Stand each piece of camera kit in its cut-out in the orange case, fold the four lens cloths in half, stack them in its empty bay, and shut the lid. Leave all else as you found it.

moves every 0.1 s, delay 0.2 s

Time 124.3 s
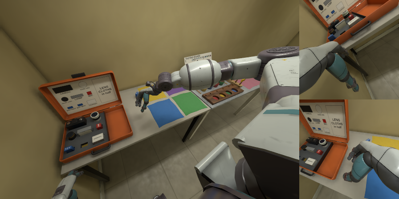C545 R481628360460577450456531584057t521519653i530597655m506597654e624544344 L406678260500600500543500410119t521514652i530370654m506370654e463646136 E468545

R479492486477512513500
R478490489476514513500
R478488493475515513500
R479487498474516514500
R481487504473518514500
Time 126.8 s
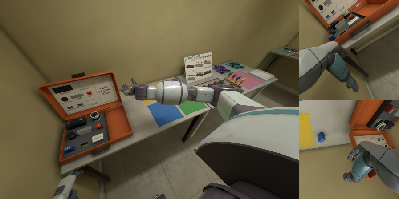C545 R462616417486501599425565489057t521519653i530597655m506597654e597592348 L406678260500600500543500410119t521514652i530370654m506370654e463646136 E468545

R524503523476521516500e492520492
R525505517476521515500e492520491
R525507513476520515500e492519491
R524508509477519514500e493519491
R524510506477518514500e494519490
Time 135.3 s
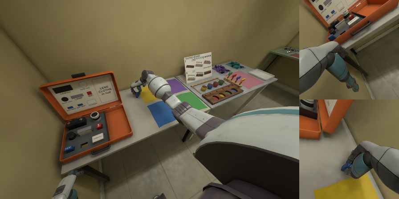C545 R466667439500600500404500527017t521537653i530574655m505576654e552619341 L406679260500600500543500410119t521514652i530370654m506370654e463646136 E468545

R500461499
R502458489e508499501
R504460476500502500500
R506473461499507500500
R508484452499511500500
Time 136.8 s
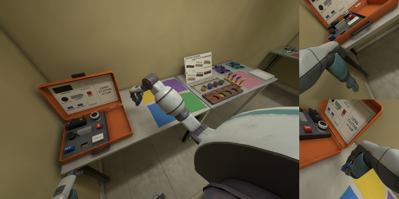C545 R474642385500600501418499558017t521537653i530574655m505576654e578640311 L406678260500600500543500410119t521514652i530370654m506370654e463646136 E468545

R463501461499509499500
R458500465500508500500
R456501467500508500500
R456500467500507500500
R457500467500507500500
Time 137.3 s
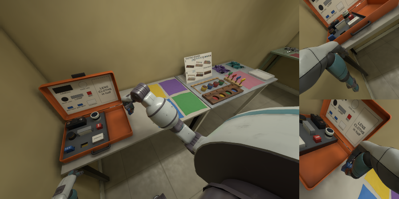C545 R458642364500600501428499570017t521537653i530574655m505576654e563648303 L406678260500600500543500410119t521514652i530370654m506370654e464646136 E468545

R457500467500507500500
R457500467500507500500e462503494
R456500467500507500500e468497506
R457500468500507500500i500489496e474489519
R457500468500507500500e476483528
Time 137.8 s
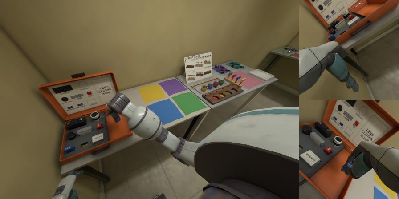C545 R436642347500600500438500578017t521537653i530574655m505576654e543650300 L406678260500600500543500410119t521514652i530370654m506370654e464646136 E468545

R457500468500507500500e473480530
R457501468499508501500e464487513
R457501467499509501500e455496493
R457501466499509501500e451500481
R457504467500507500500e454499478
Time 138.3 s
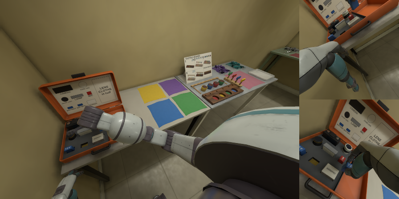C545 R414643331500600500450500586017t521537653i530573655m505576654e526643307 L406679260500600500543500410119t521514652i530370654m506370654e463646136 E468545

R458509471500505500500e460498478
R465517477e472499481
R473525482e484502484
R482523489e493502490
R488518493e498498501
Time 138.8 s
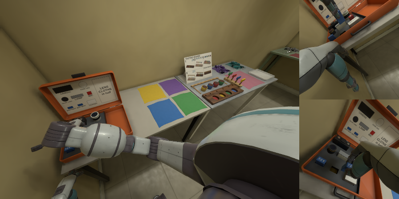C545 R394648316501600500458501591017t521537653i530573655m505576654e509643298 L406678260500600500543500410119t521514652i530370654m506370654e464646136 E468545

R494510497e501495510
R497506499500500501500e502495512
Re502497508
R500500500
hold
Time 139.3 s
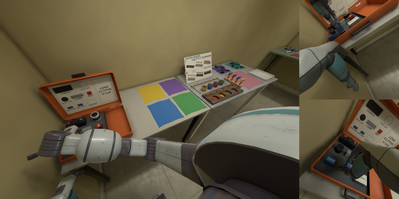C545 R389655313500600500458500591017t521537653i530573655m505576654e508641300 L406678260500600500543500410119t521514652i530370654m506370654e463646136 E468545

hold
Rt502514496m501495498
R500501500500501500500
R500502500500502500500
R500504500500503500500
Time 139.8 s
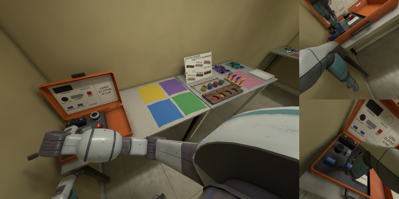C545 R389655313500600500459500591017t521537653i530573655m506576654e508642300 L406678260500600500543500410119t521514652i530370654m506370654e463646136 E468545

R500506501500505500500
R500507501500505500500
R499505501501504500500
R499503500
R500501500500501500500
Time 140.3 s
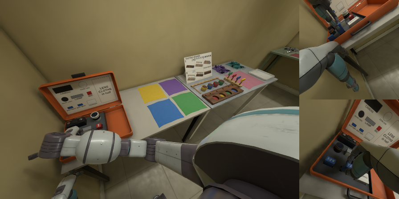C545 R389658314500600500465500594017t521537653i530573655m506576654e507642298 L406678260500600500543500410119t521514652i530370654m506370654e463646136 E468545

R500501500500501500500
R500500500
hold
hold
R500501500
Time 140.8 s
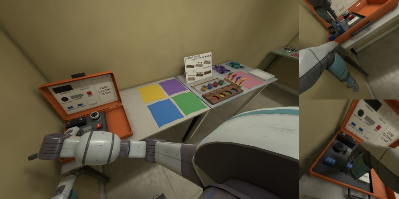C545 R389658314500600501466499594017t521537653i530573655m506576654e507642297 L406678260500600500543500410119t521514652i530370654m506370654e463646136 E468545

R500503500
R500505500
R500505500
R500506500
R500506500
R500506500
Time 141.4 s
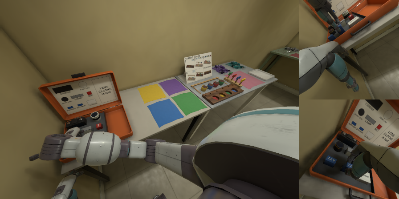C545 R389660314500600501466499594017t521537653i530573655m506576654e508643297 L406678260500600500543500410119t521514652i530370654m506370654e463646136 E468545

R500505500
R500506500t503514496i499489496
R500506500
R500505500
R501505500
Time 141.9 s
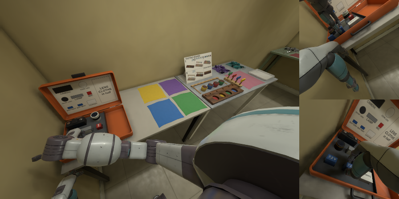C545 R389663314500600501466500594017t522537653i529573654m506576654e509644296 L406678260500600500543500410119t521514652i530370654m506370654e463646136 E468545

R501504500
R500500500
hold
hold
hold
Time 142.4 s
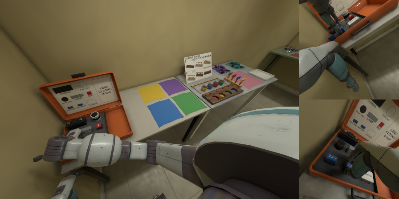C545 R389664314500600501466500594017t522537653i529573654m506575654e509644296 L406679260500600500543500410119t521514652i530370654m506370654e463646136 E468545

hold
hold
Rt502513497i500490497m500497499
Rt501506499i500495499m500499500
Rt500499500i500501500m500501500
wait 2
Rt500499500i500501500m500501500
Rt500498500i500502500m500502500
Rt500494500i500507500m500506500
Rt500494500i500510500m500507500
Rt500497500i500508500
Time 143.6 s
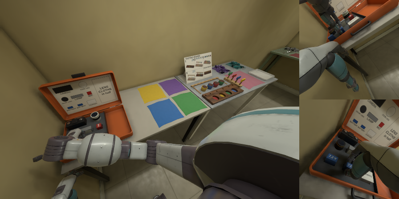C545 R389664314500600501466499594025t521533653i529577655m506579654e509644296 L406678260500600500543500410119t521514652i530370654m506370654e463646136 E468545

Rt500501500m500503501
hold
Rm500501500
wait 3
R500492500
R500484500
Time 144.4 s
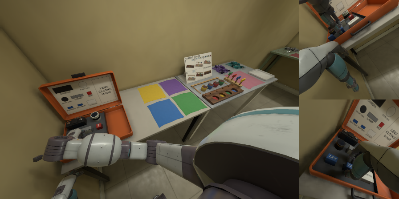C545 R389664314500600501466499594034t521531653i530585655m506585654e509644296 L406678260500600500543500410119t521514652i530370654m506370654e463646136 E468545

R500472500499500500500e492488519
R501466500e491483526
R506460505e493484523
R514461508e498490516
R525468514
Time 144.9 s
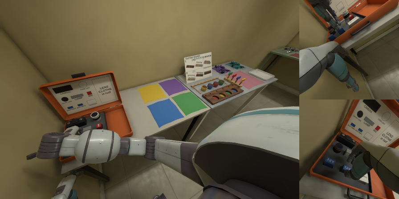C545 R389652314500600500466500594034t521531653i530585655m506585654e506639303 L406678260500600500543500410119t521514652i530370654m506370654e463646136 E468545

R534477519
R540487523500499499500
R542493524500498499500e537502518
R542496524500498499500e540502518
R542496524500498500500e541501515 L500499500
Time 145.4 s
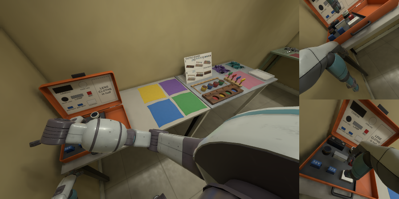C545 R404640322500600500465500594034t521531653i530585655m506585654e517639311 L406678260500600500543500410119t521514652i530370654m506370654e463646136 E468545

R542497523e541501512 L498495502
R542496524500499500500e541500512 L496489504
R541497524500499499500e541498511 L493483507500499500500
R541497524499499499500e542497510 L490477509
R542495525500499499500e542495510 L489472511500498500500
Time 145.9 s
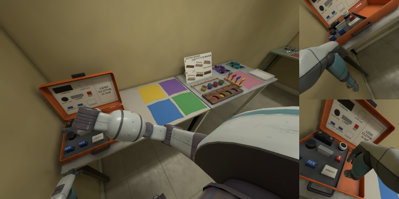C545 R426638335500600500463500593034t521531653i530585655m506585654e539639318 L405676261500600500543500410119t521514652i530370654m506370654e461647138 E468545

R542497524500498500500e544496508 L489470512
R542497523e544494507 L489469514500498500500
R542496524500499500500 L489468516
R542496524500499499500 L491470517499501500500
R542497524 L492471518499504500500
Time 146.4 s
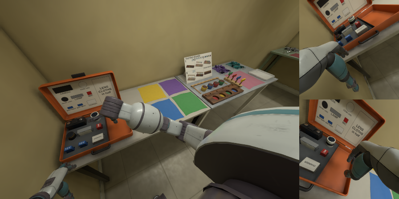C545 R447636347500600500460500592034t521531653i530585655m506585654e561636322 L399661267500600501546501411119t521514652i530370654m506370654e451652150 E468545

R541496524500499500500 L493470520500505500500
R541497524500498500500e547485502 L494471521500505500500
R542496523e548482501 L495472522500505500500
R542496524500499500500 L496473523500505500500
R498500499 L500501499500500500500
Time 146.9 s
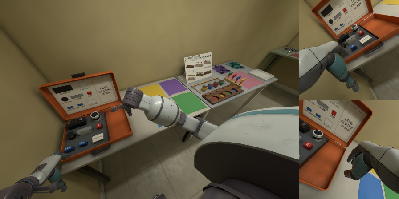C545 R468634359500600500458500591034t521531653i530585655m506585654e585629323 L396646277500600500539500408119t521514652i530370654m506370654e434654165 E468545

hold
L498501500
hold
hold
hold
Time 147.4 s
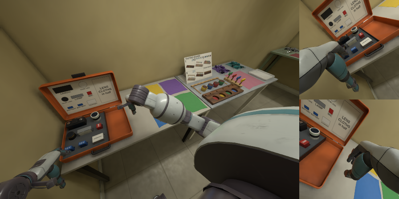C545 R470634360500600500457500590034t521531653i529585655m506585654e584630323 L396646278500600500539500408119t521514652i530370654m506370654e434654165 E468545

B500499501
B500497501
B500493502
B500490502
B500486503
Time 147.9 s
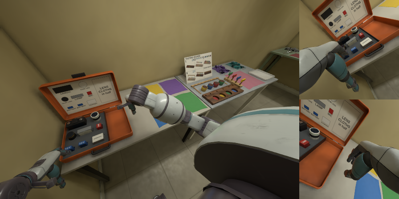C545 R470634360500600500457500590034t521531653i529585655m506585654e585630323 L396646278500600500539500408119t521514652i530370654m506370654e435654165 E468545

B499484504
B499481505
B500478505
B500475506
B500472507
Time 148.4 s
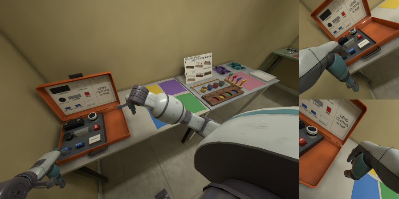C545 R470634360500600500457500590034t521531653i529585655m506585654e585630324 L396646278500600500539500408119t521514652i530370654m506370654e436654165 E468545

B500470507
B500467507
B499465508
B499464509
B499463509
